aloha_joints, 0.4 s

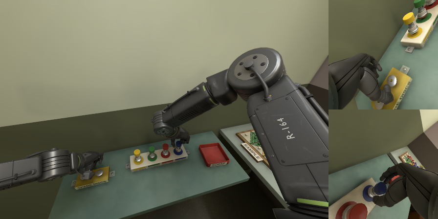R joints 120 17 -144 102 90 -74 146, 517 -199 846, 0 0 -100, 30 -95 -1, 39, tips 13 13 104, 20 65 105, 5 65 105, -8 34 56, -18 33 50. L joints 103 51 -125 118 49 -42 65, 502 160 817, 0 0 -100, -92 40 0, 24, tips 13 -14 91, 13 -65 92, 5 -37 63, -8 -34 56, -18 -32 50. Torso joints 629. Base. Camera 139 -23 1318, 79 -22 -56, -27 -96 0
[1.802, 0.896, -2.177, 2.060, 0.848, -0.728, 1.133, 0.29, 0.013, -0.014, 0.091, 0.013, -0.065, 0.092, 0.005, -0.037, 0.063, -0.008, -0.034, 0.056, -0.018, -0.032, 0.050, 2.094, 0.305, -2.509, 1.785, 1.574, -1.291, 2.549, 0.48, 0.013, 0.013, 0.104, 0.020, 0.065, 0.105, 0.005, 0.065, 0.105, -0.008, 0.034, 0.056, -0.018, 0.033, 0.050, 0.629, 0.000, 0.000, 0.000]

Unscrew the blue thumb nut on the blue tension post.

[1.802, 0.896, -2.177, 2.060, 0.848, -0.728, 1.133, 0.29, 0.013, -0.015, 0.090, 0.013, -0.064, 0.092, 0.005, -0.037, 0.063, -0.008, -0.034, 0.056, -0.018, -0.032, 0.050, 2.094, 0.305, -2.509, 1.785, 1.574, -1.291, 2.549, 0.33, 0.013, 0.020, 0.104, 0.020, 0.058, 0.105, 0.005, 0.059, 0.105, -0.008, 0.034, 0.056, -0.018, 0.033, 0.050, 0.629, 0.000, 0.000, 0.000]
